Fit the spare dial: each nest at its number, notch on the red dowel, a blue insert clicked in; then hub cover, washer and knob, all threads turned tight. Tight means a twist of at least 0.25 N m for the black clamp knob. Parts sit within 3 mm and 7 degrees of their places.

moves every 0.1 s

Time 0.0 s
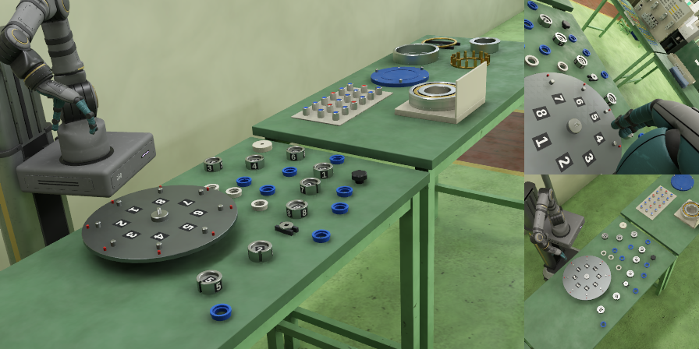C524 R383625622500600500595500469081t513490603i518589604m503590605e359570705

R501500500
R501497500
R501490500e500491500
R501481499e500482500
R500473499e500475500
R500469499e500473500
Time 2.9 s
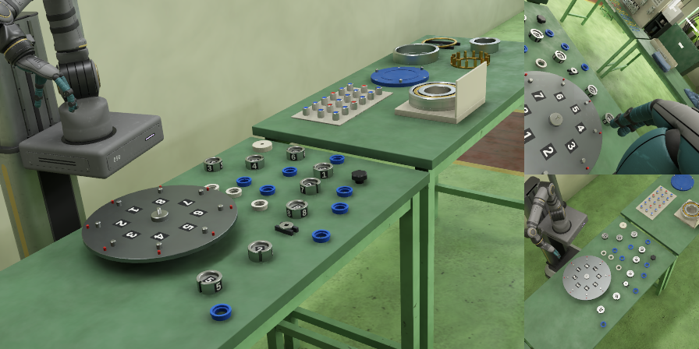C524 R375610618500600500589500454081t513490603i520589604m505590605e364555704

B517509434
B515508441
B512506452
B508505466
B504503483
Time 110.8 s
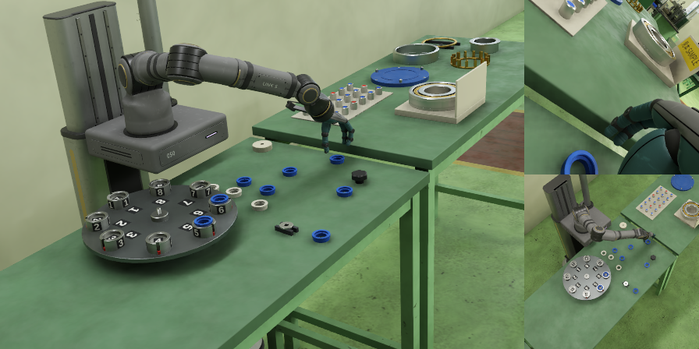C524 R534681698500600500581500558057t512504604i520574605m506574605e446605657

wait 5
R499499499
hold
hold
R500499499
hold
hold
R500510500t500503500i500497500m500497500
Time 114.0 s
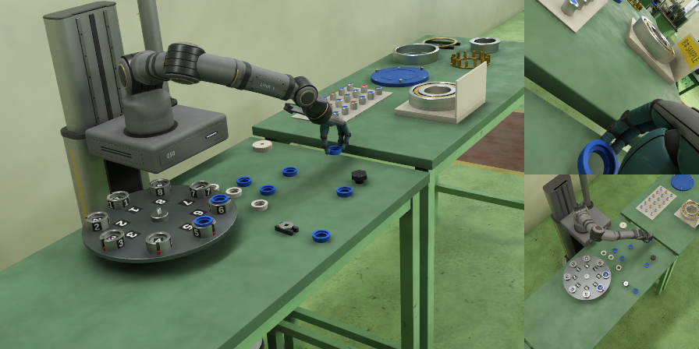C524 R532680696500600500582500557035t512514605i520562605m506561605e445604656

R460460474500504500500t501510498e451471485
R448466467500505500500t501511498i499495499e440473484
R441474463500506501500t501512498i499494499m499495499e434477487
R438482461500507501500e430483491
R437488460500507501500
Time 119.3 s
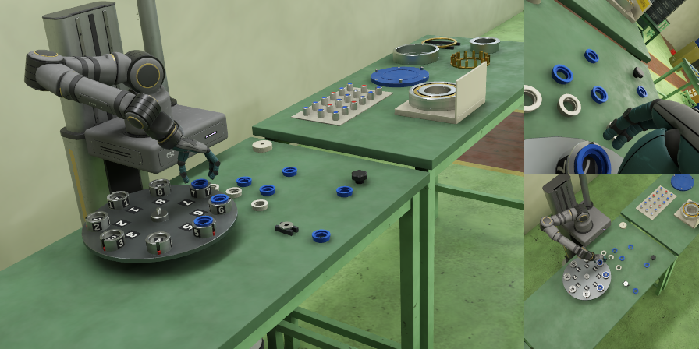C524 R446669639500600500596500527048t513509604i520569605m505569605e358604670

R501501499t500512500i500489500m500489500
R501502499t500503500i500499500m500499500
Rt500506500i500498500m500498500
R501502500t500502500i500497500m500497500
Rt500504500
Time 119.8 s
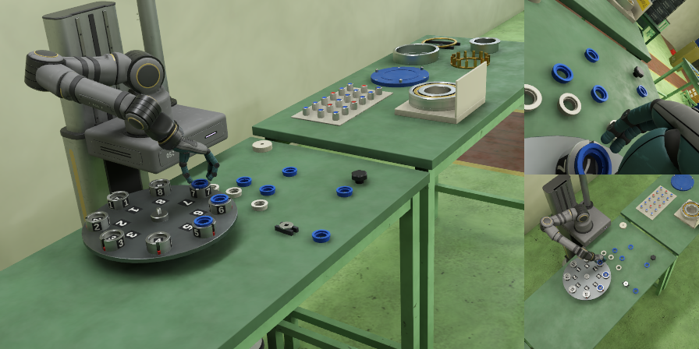C524 R446669639500600500596500527032t513518604i520562605m505563605e358604670

R501503500t500503500i500495500m500495500
R500505500t500502500i500499500m500499500
R500508500t500506499i500498500m500498500
R500512500t501510498i500496499m500496499
R500516500t501511497i500495499
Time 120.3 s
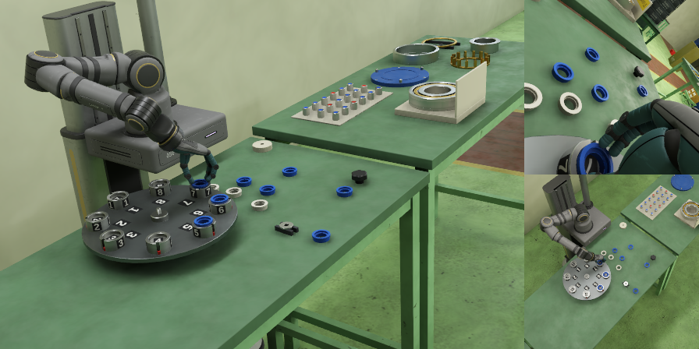C524 R446670639500600500596500527026t513520604i520558605m505559604e358604670

R500518499
R500518499
R501501498500500500500
hold
hold
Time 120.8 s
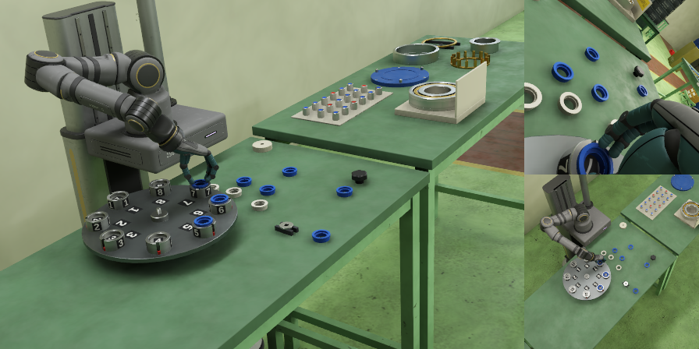C524 R446670639501600499596499527024t513520604i521557605m505556604e358604670

hold
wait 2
R501501500
R502498500t500509498i499497499m500501500
R504494501501499501500t500499500i499504500m500508501
R510491506501497502500t500488501i500513501m500516502
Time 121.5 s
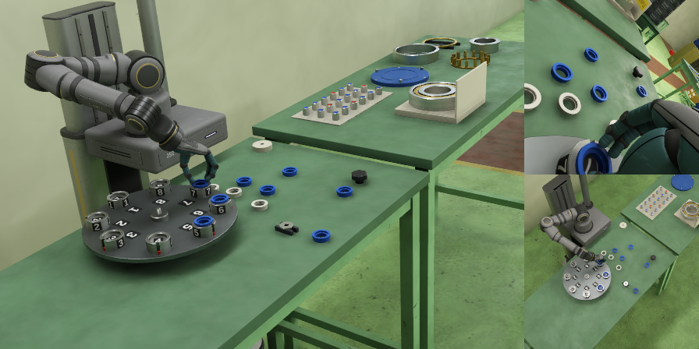C524 R447669639501600500596499527026t513521604i520559605m505559604e358604670

R520492514501493501500t500483500i500517500m500517501
R531495525500487501500i500513500
R544498535500482500500t500492500m500506500
R553499542500478500500e535499465
R558500546500477500500e545502461
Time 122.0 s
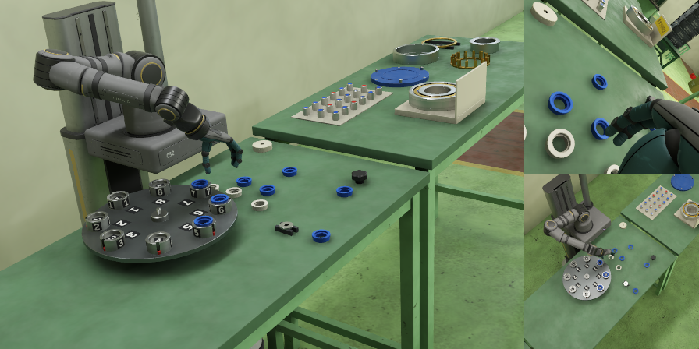C524 R462668651499600500588501547058t513504605i520575605m506574605e367602662

R560500548500476500500
R560501548500476500500
R560503548501476499500
R559506548501476499500
R558512547501476499500e575515478
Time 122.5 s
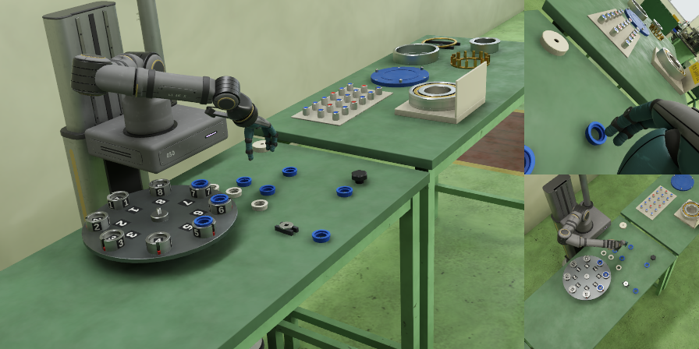C524 R486669671499600500567500574058t513504605i520575605m506574605e392603647

R555521545500477500500e575522484
R547529539500481500500
R533533528500487500500
R519529516500492499500
R508518507
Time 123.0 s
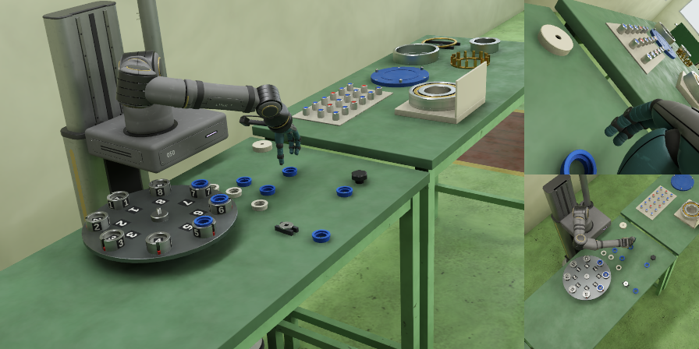C524 R501680684499600500549500587058t513504605i520575605m506575605e417612644

hold
hold
hold
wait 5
R499509499t500504500i500495500m500495500
R498519499501500499500
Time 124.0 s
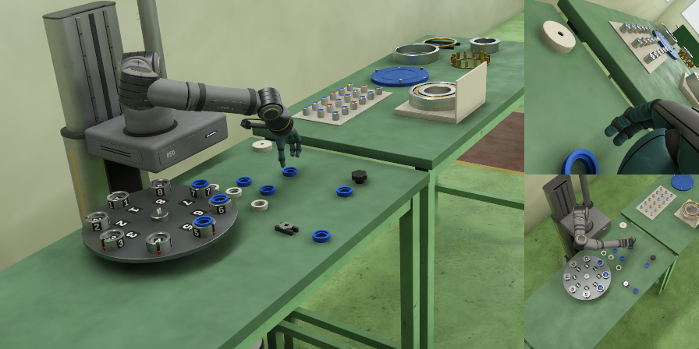C524 R501682685500600500549500587056t513505605i520574605m506574605e418613644

R498524499t500504500i500495500m500495500
R499521499t500504500i500495500m500495500
R500514500t500504500i500495500m500495500
Rt500504500i500495500m500495500
Rt500504500i500495500m500495500
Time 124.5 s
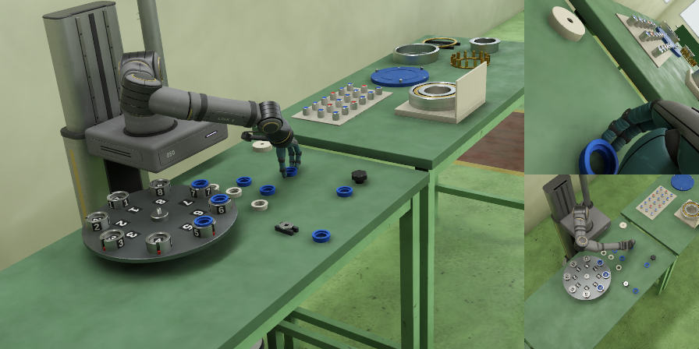C524 R501689685500600501549499587042t513511605i520566605m505566606e419617644

Rt499504500i500495500m500494500
Rt499504500i500495500m500494500
Rt499500500i500499500m500499500
Rt501505499i500499500m500499499
Rt501510498i499497499m500497498
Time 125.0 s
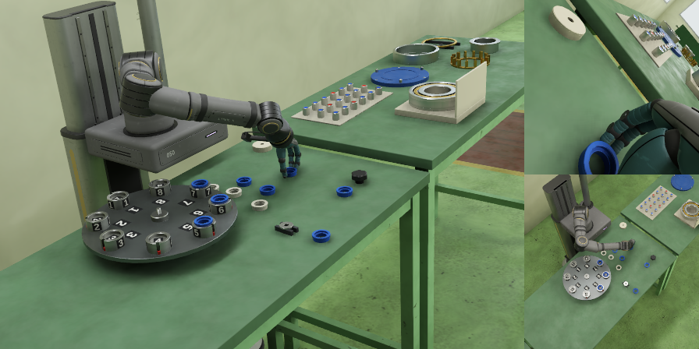C524 R501690685500600501549499587037t512512605i520562606m505562606e419617644

Rt501512498i499495499m500495498
hold
R500498500t501511499i500494499m500493499
R500496500499500501500
R500491500
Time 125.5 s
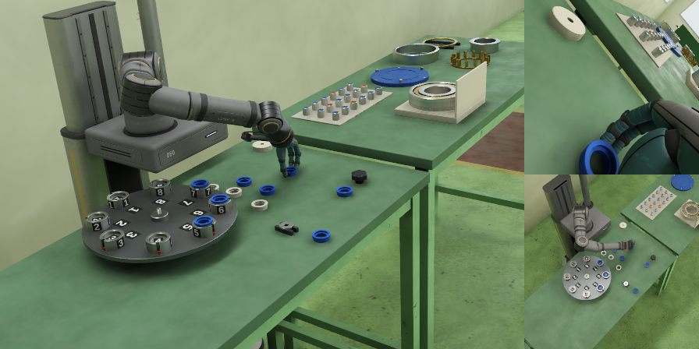C524 R501689685500600501549499587035t513514604i520561605m506561605e419617644

R499484499
R495473496500502500500
R489463492500504500500e479483500
R477458483500507500500
R464458475500510500500
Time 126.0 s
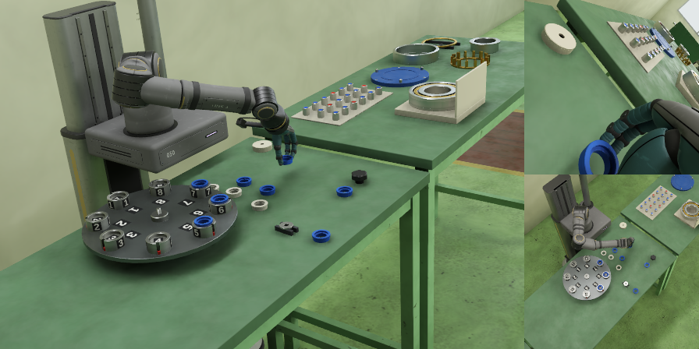C524 R498678682500600500552500585035t513514605i521561605m506561606e413611644

R452465468500513500500
R445474465500516500500
R440483464500517500500e426489523
R438488465500517500500e427494530
R436493467501517501500e430498536
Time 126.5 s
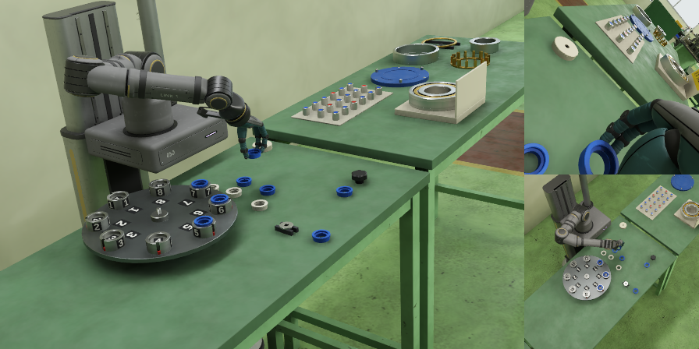C524 R476667668501600500569500572035t513514605i521561605m506561606e384604650

R435496469501517501500e434499543
R434498471500518501500e440500549
R434500472500518501500
R433500474500518501500
R432500476500518500500
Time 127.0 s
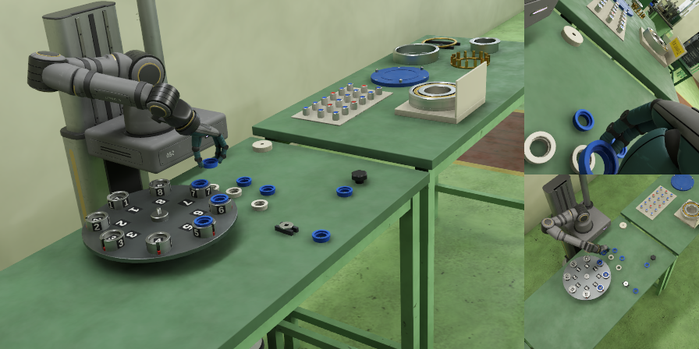C524 R450666655500600500585500553035t513514605i521561605m506561606e359604669

R431500478500519500500
R432500480500519501500
R441501484500517501500
R454501488500513501500
R472501492
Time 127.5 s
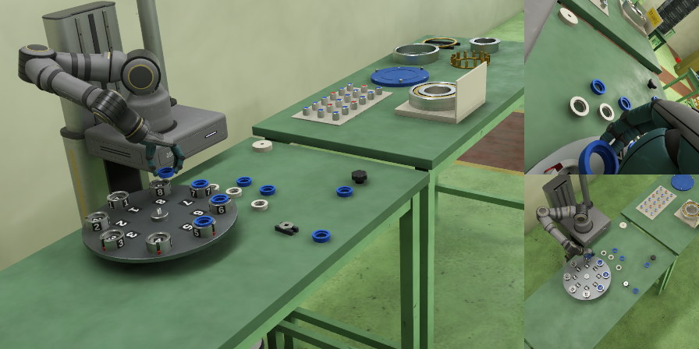C524 R424667647501600500595500530035t513514605i521561605m506561606e347605692

R486500496
Re498503504
hold
hold
hold
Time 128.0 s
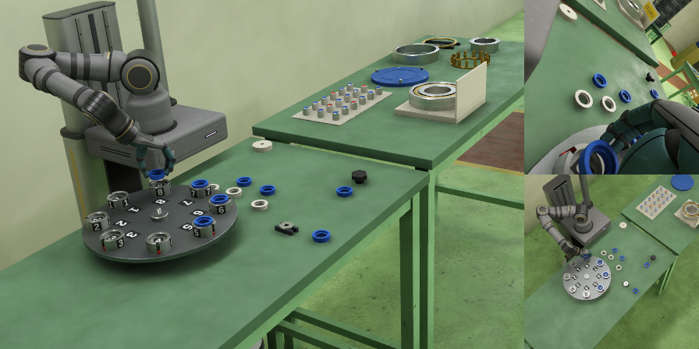C524 R420667646500600500596500527035t513514605i521561605m506561606e346605695

R502506499
R502512499
R502513499
R501510499
R501507499
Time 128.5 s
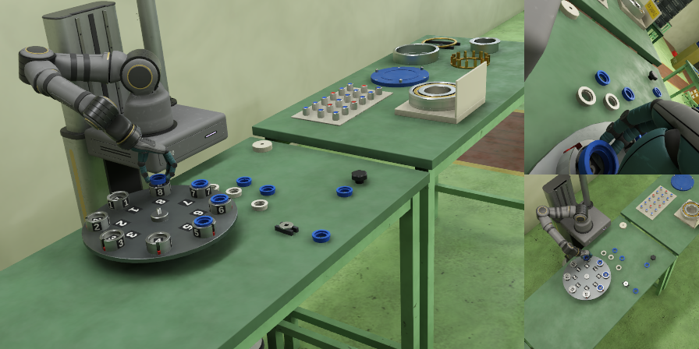C524 R421670646500600500596500528035t513514605i521561605m506561606e346606693

R500505500
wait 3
Rt501506499i499497499m500497499
R501502499t500499500i500499500m500499500
Ri500501500m500501500
R500501499t500499500i500502500m500502500
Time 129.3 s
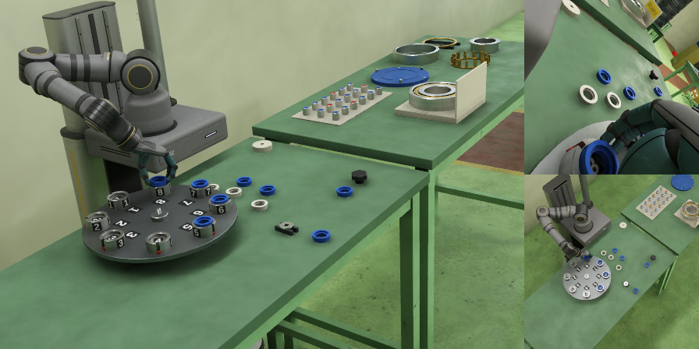C524 R421671646500600500596500528037t513512605i520562605m506561605e346607693

R499496499t500498500i500503500m500503500
R499491500t500497500i500503500m500504501
R499490500t500495500i500507500m500509500
Rt500497500m500507500
Rt500499500
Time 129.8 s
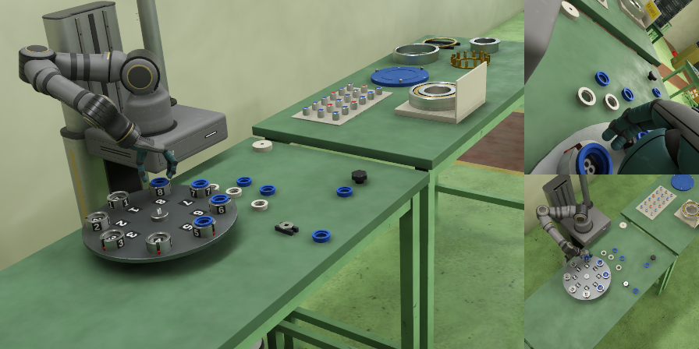C524 R420669646500600500596500527048t513508605i520569605m506569606e346606694

Rm500501500
hold
R501500499
hold
hold
R502500499
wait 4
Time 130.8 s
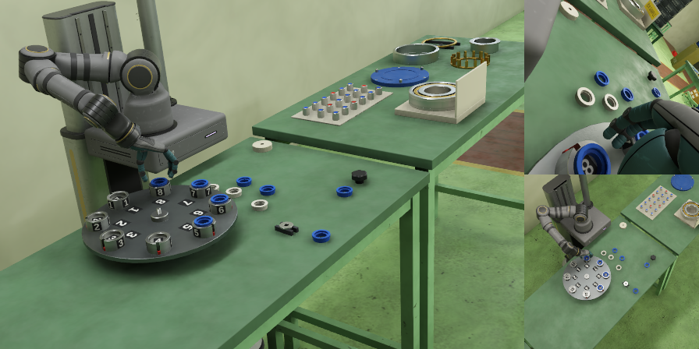C524 R420669646500600500596500528049t513508605i520570605m506571605e346606694

R501501499t500506500i500494500m500494500
Rt500511500i500488500m500489500
R500502499t500512500i500488500m500488500
Rt500503500i499499500m500498500
Rt500507499i499497500m500497499
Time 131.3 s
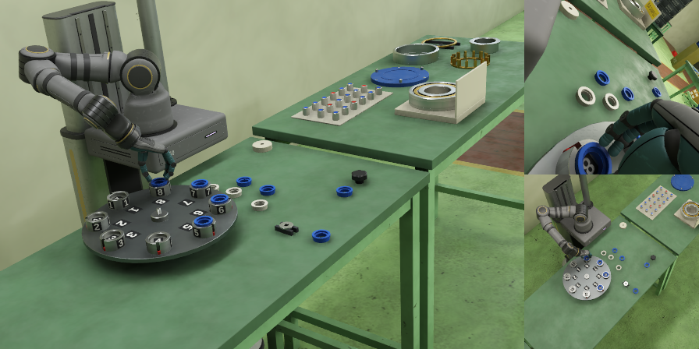C524 R420669646500600500596500528030t513518605i520561605m506561606e346606694

R501501500t500503500i500498500m500498500
R501501500t500502499m500497499
R501502500t499500500m500498500
R501504500t499500500
R501507499
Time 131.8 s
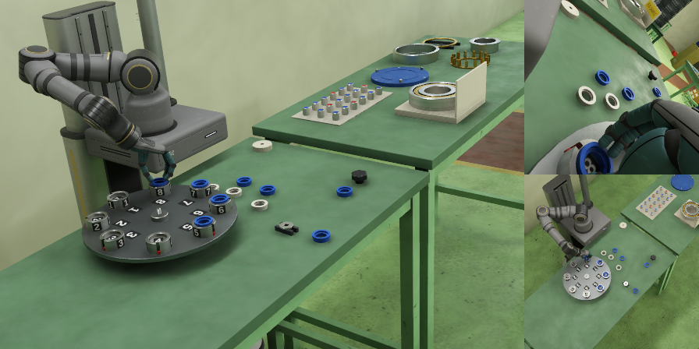C524 R420670646500600500596500527024t512521604i520557605m506557605e346606694

R500511499
R500515499t501501500
R500517499
R500519499m500501501
Rt501504500m500501501
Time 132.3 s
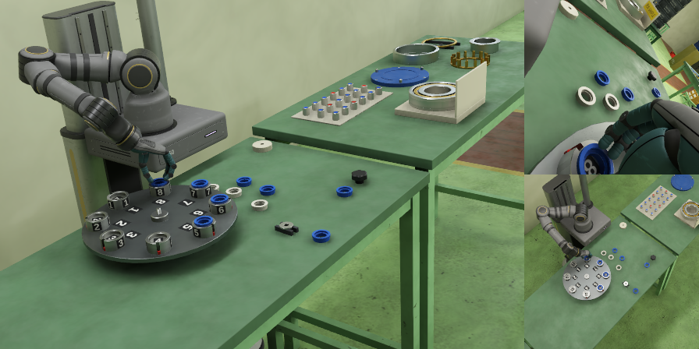C524 R421670646501600500596499527024t512519604i520556604m505555604e346606693

R501500498500500500500t501508499i500500501m500499501
Rt502512498i499498501m500497500
R501501498i499498500
hold
hold
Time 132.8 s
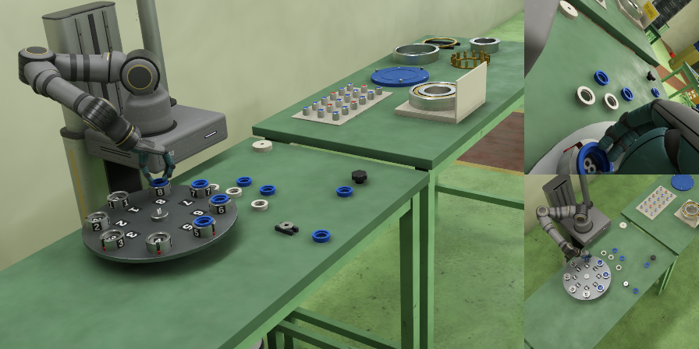C524 R420670646501600500596499527020t513521604i519555604m505553604e346607693

R501501500
R501500500
R500499500
R502497500t500508498i501500500m500502500
R504493501500499501500t500498500i501507501m500509501
R512491503500497502500t500485501i501516502m500518502
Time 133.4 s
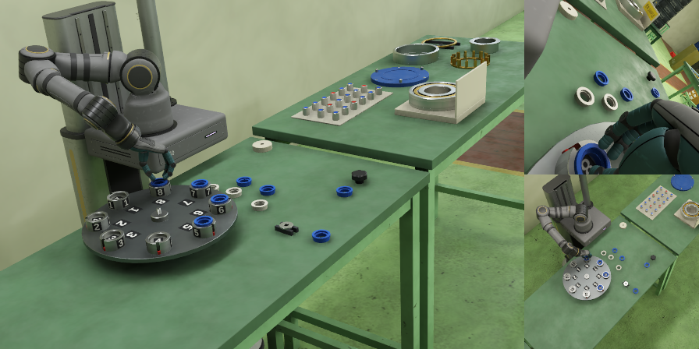C524 R421669646501600500596499528021t513525604i520558605m505558605e346606694

R524492505500494501500t499478501i500518501m500519501
R539495510500490501500i500513500
R555498516500485500500
R565500523500482500500t500496500
R569500529500481500500m500501500e529498443
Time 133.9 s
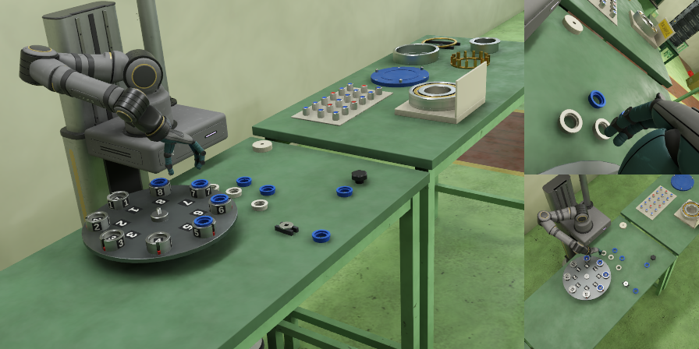C524 R439667652499600500590501544057t512504605i520574605m505574605e352603681

R568502535500481500500
R566504540500481499500
R562511543501481499500
R557521544501482499500
R546530539500485499500
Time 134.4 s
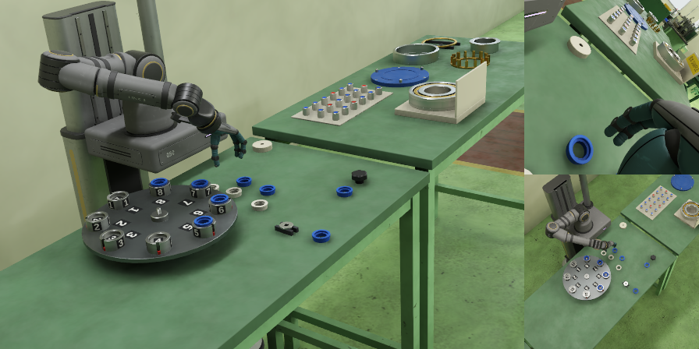C524 R465672669499600500575500566058t512504605i520574605m505574605e370602658

R531534529500490499500
R517530517500494500500e526512481
R507519508e513511490
Re504505496
hold
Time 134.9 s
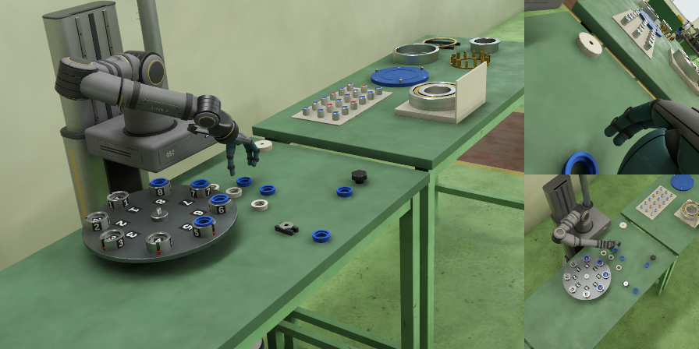C524 R470681675499600500570500572058t512504605i520574605m505574605e382605650

hold
R500500499
hold
Re506484502
Re514468504
Re521457507
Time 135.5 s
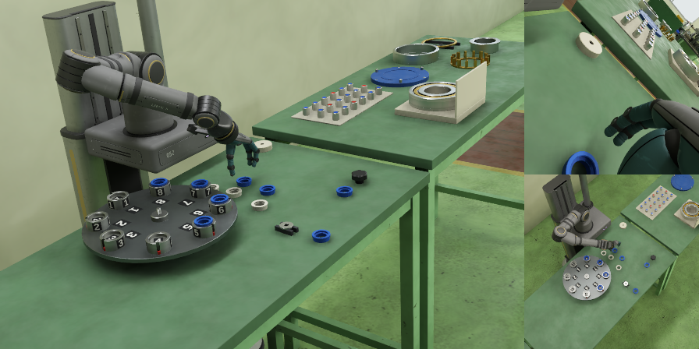C524 R470681675499600500570500572058t512504605i520574605m505574605e384601651

Re524457508
Re525460510
Re525464511
Re524468512
Re524472512
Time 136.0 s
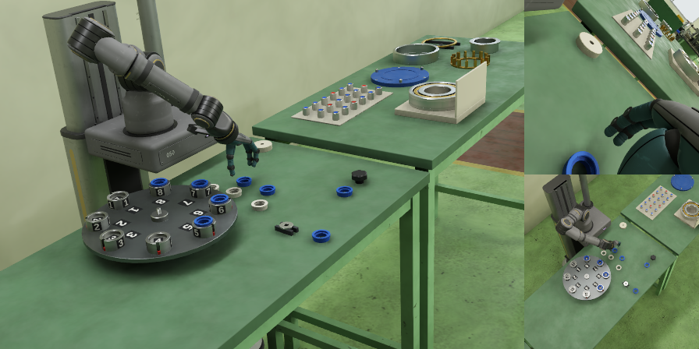C524 R470681675499600500570500572058t512504605i520574605m505574605e394585655

Re524474513
R501503499500500499500t500503500i500497500m500496500e522481510
R501512498t500504500i500495500m500495500e516496500
R500520498501500498500m500495500e510510491
R500523499t500504500i500495500m500495500e506516487
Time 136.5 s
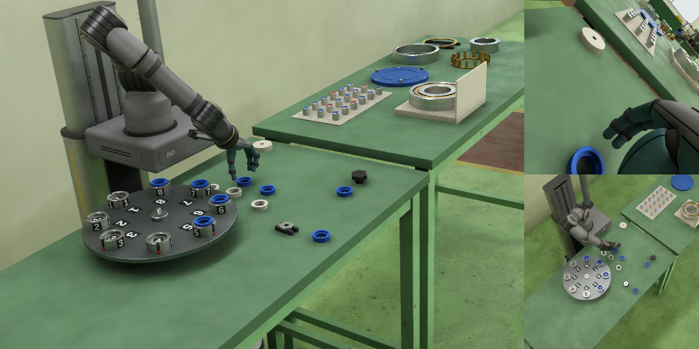C524 R471685675501600500570499572050t513507605i520570605m505570605e401580657

R500520500t500504500i500495500m500495500
R500513500i500495500m500495500
Rt500504500i500495500m500495500
Rt500504500i500495500m500495500
Rt500504500i500495500m500495500
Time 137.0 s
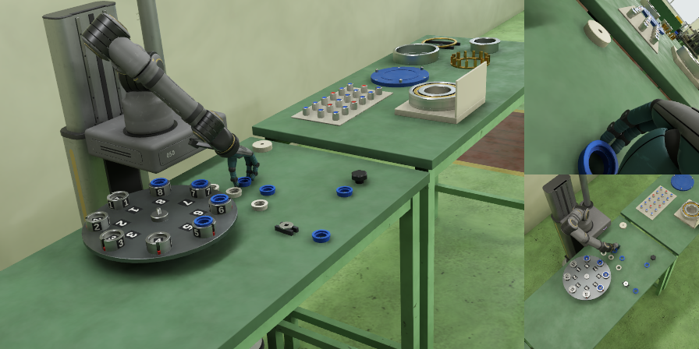C524 R471689675501600501570498572038t513512605i520562606m505562605e403584654

Rt500501500i500494500m500495500
Rt500503500i500499500m500499500
Rt501508499i499498499m500498499
Rt501513498i499497499m500497498
Ri499495499m500496498
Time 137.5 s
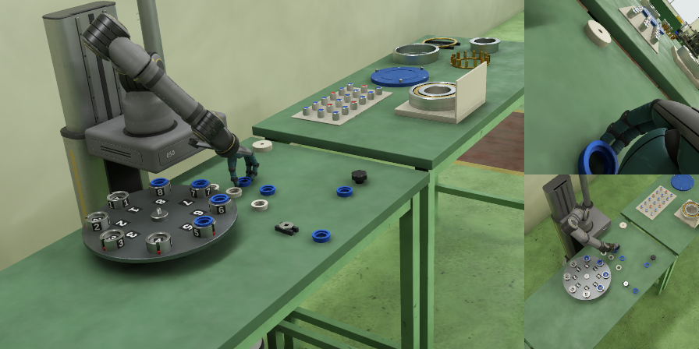C524 R471689675501600501570499572035t513514605i520561605m505561605e403584654

Rt501512498i499493499m500494498
R500498500500500501500
R500495500499500501500
R500490500
R500482500
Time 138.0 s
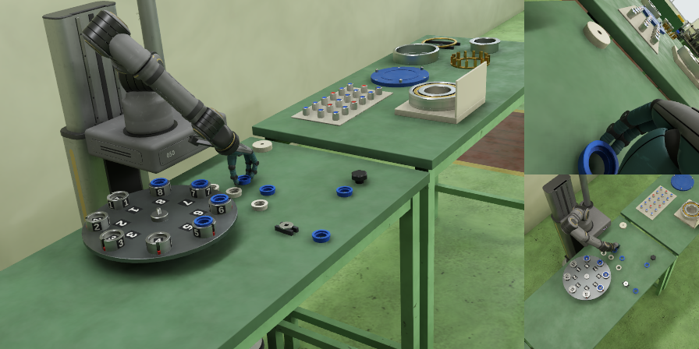C524 R470688675500600500570500572035t513513604i520561605m505561605e403582655

R500469499
R498457496500502500500
R493447491500504500500
R485447481500507500500
R471463467501513500500
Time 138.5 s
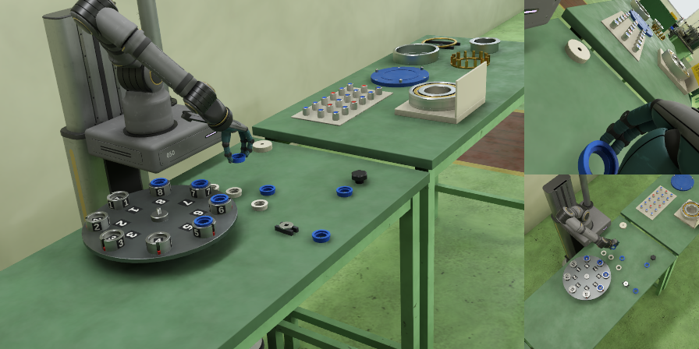C524 R468669671501600499573500568035t513513604i520561605m505561605e396572666

R458481456501518500500
R448493449501521500500
R443498449500522500500
R439500452500522501500
R436500457500522501500
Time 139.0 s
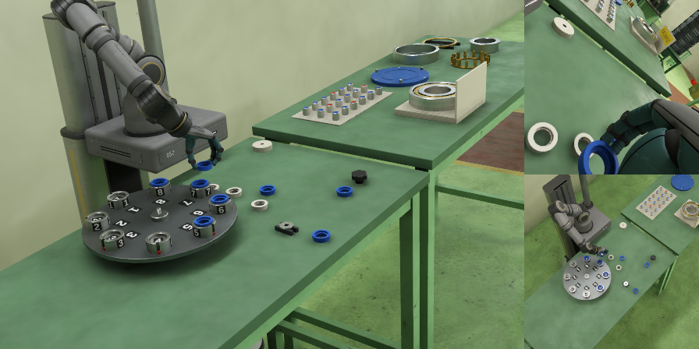C524 R446666651501600500590499544035t513513604i520561605m505561605e381569677

R433500461500522501500t500512498m500494499
R431500465500522501500
R429500470500522500500
R428500474500522500500
R427500479500522500500
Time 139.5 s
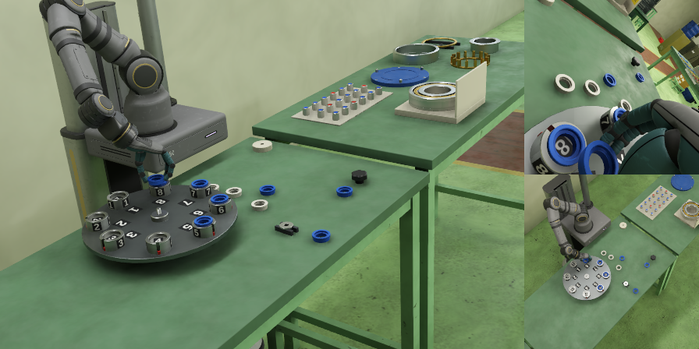C524 R418666637501600500599499514035t512513604i520561605m506561605e372570687

R429501484500521501500
R440501489500518501500
R455501494500513501500
R474500497
hold
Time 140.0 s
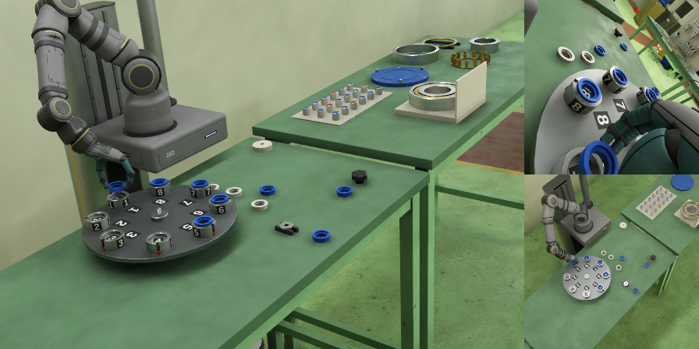C524 R397667633501600500600499493035t512513604i520561605m506561605e367572693

R497500499500501501500
hold
hold
R502506499
R502512499
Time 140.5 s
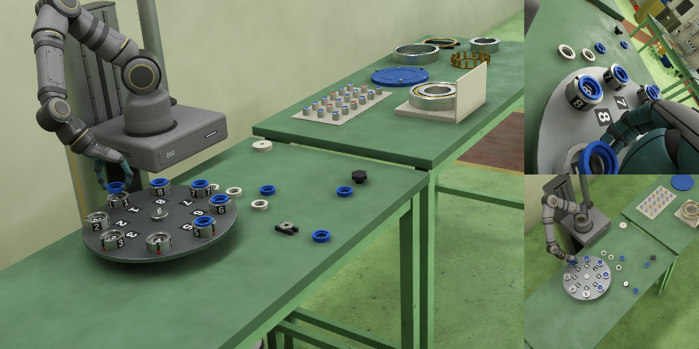C524 R397668633500600500600500493035t512513604i520561605m506561605e367572693

R502513499
R501510499
R501507499
hold
R501503499
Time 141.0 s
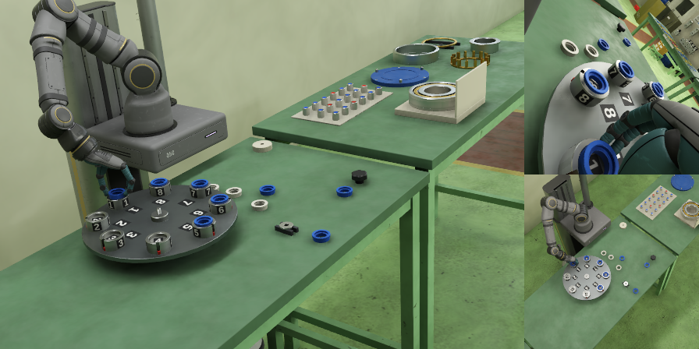C524 R397671633500600500600500493035t512514604i520561606m506561605e366574691

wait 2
Rt500509499i500495499m500496499
R500502500t500503500i500498500m500498500
Rt500499500i500501500m500501500
R500501500t500499500i500502500
R499496500t500498500i500502500m500502500
R499491500t500498500i500502500m500503500
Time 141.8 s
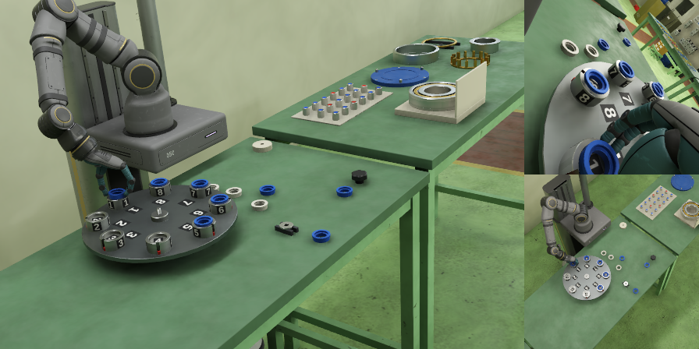C524 R397671633500600500600500493039t512511604i520563606m506563605e365574691

R499491500t500495500i500507500m500508500
Rt500496500
Rt500498500
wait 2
R501500499t500504500i500498500m500497500
Rt500510500i500492500m500491500
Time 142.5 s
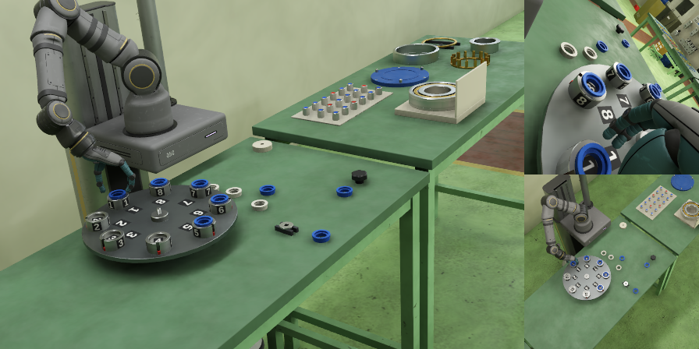C524 R397669633500600500600500493049t512509605i520570606m506570605e366573692

R501501499t500513500i500488500m500488500
Rt501502500i500499500m500499500
Rt501506499i499497499m500497499
R500501500t500502500i500496500m500496500
Rt500502500i500496500m500497500
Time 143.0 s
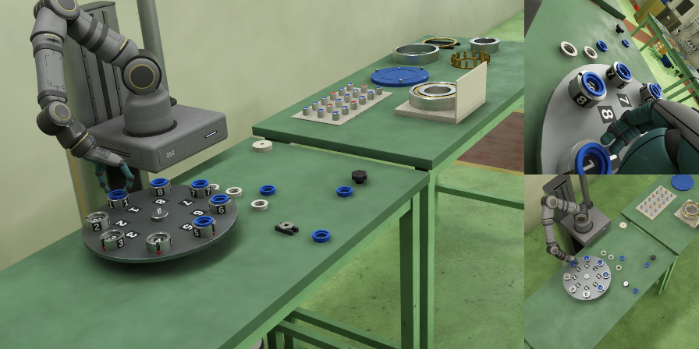C524 R397669633500600500600500493029t513519604i520561605m506561605e366573692

R501502499t500505499i500496499m500497499
R501504499t500499500i500499500m500499500
R501507499t500503500i500498500m500498500
R501510500t500500501i500500501m500499501
R500514500t500502500m500499500
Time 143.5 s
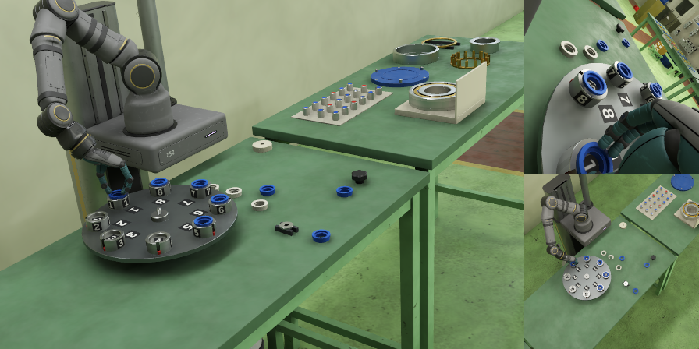C524 R397670633500600500600500493024t513521604i520557605m506558605e366573691

R500517500501500500500t500507498i500497499m500497499
R499519500t501511497i500497499m500496499
R499519500t501510498i500498500m500498500
R499516500t501512498i500497500m500497500
R500501498500500500500
